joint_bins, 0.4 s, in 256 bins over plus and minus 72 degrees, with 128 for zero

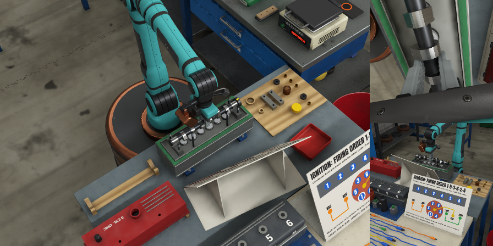R joints 10 -13 108 0 85 83, 513 -81 151, 0 0 -100, 100 -5 0, 21. Camera 1324 -681 1553, -49 31 -81, 61 79 -7

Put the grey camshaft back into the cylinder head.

128 128 129 128 127 128 1
